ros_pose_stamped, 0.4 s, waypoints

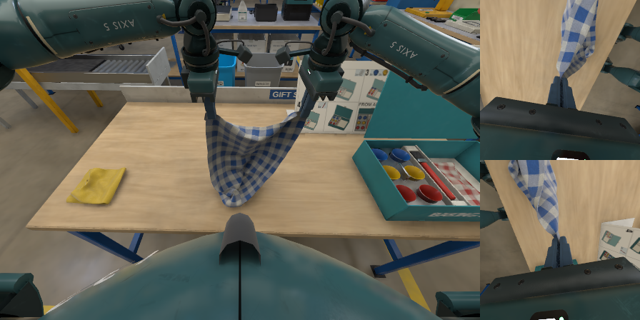R 508 -168 283, 11 2 -99, 99 8 11, 3. L 496 72 287, 10 -1 -99, -99 1 -10, 2. Base. Head 0 49. Camera 107 0 549, 66 0 -75, 0 -100 0
right_pose: {position: {x: 0.5085, y: -0.1682, z: 0.2833}, orientation: {x: 0.677, y: 0.734, z: 0.045, w: 0.036}}
right_gripper: {position: 0.0027}
left_pose: {position: {x: 0.4958, y: 0.0721, z: 0.2870}, orientation: {x: -0.701, y: 0.711, z: -0.040, w: 0.034}}
left_gripper: {position: 0.0024}
base: {forward: 0.0000, left: 0.0000, turn_left: 0.000}
head: {pan: 0.000, tilt: 0.851}

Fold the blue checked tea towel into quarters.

right_pose: {position: {x: 0.5289, y: -0.1738, z: 0.3510}, orientation: {x: 0.690, y: 0.717, z: 0.077, w: 0.067}}
right_gripper: {position: 0.0046}
left_pose: {position: {x: 0.5163, y: 0.0740, z: 0.3519}, orientation: {x: -0.699, y: 0.709, z: -0.067, w: 0.065}}
left_gripper: {position: 0.0000}
base: {forward: 0.0001, left: 0.0001, turn_left: 0.000}
head: {pan: 0.003, tilt: 0.851}
